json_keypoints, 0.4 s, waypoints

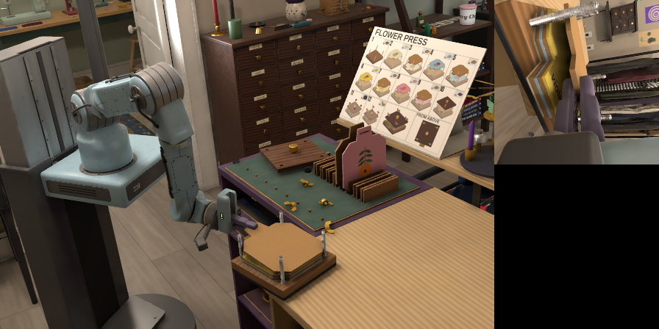R 592 -160 67, 98 -14 -10, 10 -4 99, 4. Base. Camera 1143 -1207 788, -42 80 -42, 90 42 -10
{"arm": {"points": [473.5, -142.6, 78.8, 590.5, -159.4, 54.9, 592.8, -160.5, 78.5]}, "base": [0.0, 0.0, 0.000]}

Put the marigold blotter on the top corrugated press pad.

{"arm": {"points": [473.7, -142.5, 80.5, 589.6, -159.0, 47.8, 593.7, -160.9, 86.2]}, "base": [-0.2, -0.3, 0.000]}
